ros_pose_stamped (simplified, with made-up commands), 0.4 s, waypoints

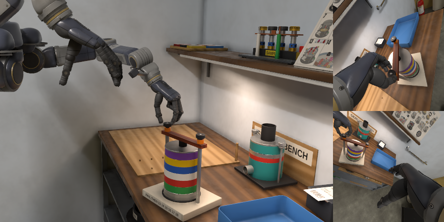R 340 -432 474, 0 0 -100, 100 0 0, 96, tips 15 -12 123, 21 106 124, 4 106 125, -13 107 122, -28 104 102. L 581 -82 279, 0 0 -100, -83 56 0, 24, tips 24 -27 124, 23 -69 126, 4 -65 125, -10 -43 56, -22 -42 51. Base. Camera 379 -1206 589, 17 96 -24, 99 -17 2
right_pose: {position: {x: 0.3397, y: -0.4315, z: 0.4738}, orientation: {x: -0.708, y: -0.706, z: 0.000, w: 0.002}}
right_gripper: {position: 0.0960}
right_thumb: {thumb_x: 0.0150, thumb_y: -0.0121, thumb_z: 0.1231}
right_index: {index_x: 0.0211, index_y: 0.1057, index_z: 0.1242}
right_middle: {middle_x: 0.0040, middle_y: 0.1063, middle_z: 0.1253}
right_ring: {ring_x: -0.0125, ring_y: 0.1067, ring_z: 0.1216}
right_little: {little_x: -0.0281, little_y: 0.1044, little_z: 0.1022}
left_pose: {position: {x: 0.5811, y: -0.0824, z: 0.2787}, orientation: {x: 0.471, y: -0.882, z: 0.000, w: 0.000}}
left_gripper: {position: 0.0244}
left_thumb: {thumb_x: 0.0245, thumb_y: -0.0274, thumb_z: 0.1236}
left_index: {index_x: 0.0231, index_y: -0.0686, index_z: 0.1256}
left_middle: {middle_x: 0.0045, middle_y: -0.0649, middle_z: 0.1249}
left_ring: {ring_x: -0.0104, ring_y: -0.0430, ring_z: 0.0559}
left_little: {little_x: -0.0220, little_y: -0.0422, little_z: 0.0506}
base: {forward: 0.0000, left: 0.0000, turn_left: 0.000}

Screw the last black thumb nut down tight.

right_pose: {position: {x: 0.3393, y: -0.4313, z: 0.4739}, orientation: {x: -0.708, y: -0.706, z: 0.000, w: 0.001}}
right_thumb: {thumb_x: 0.0149, thumb_y: -0.0120, thumb_z: 0.1231}
left_pose: {position: {x: 0.5810, y: -0.0816, z: 0.3048}, orientation: {x: 0.470, y: -0.883, z: -0.001, w: 0.000}}
left_gripper: {position: 0.0436}
left_thumb: {thumb_x: 0.0167, thumb_y: -0.0177, thumb_z: 0.1243}
left_index: {index_x: 0.0231, index_y: -0.0767, index_z: 0.1255}
left_middle: {middle_x: 0.0049, middle_y: -0.0765, middle_z: 0.1249}
left_ring: {ring_x: -0.0103, ring_y: -0.0409, ring_z: 0.0627}
left_little: {little_x: -0.0211, little_y: -0.0396, little_z: 0.0561}
base: {forward: 0.0001, left: 0.0000, turn_left: 0.000}
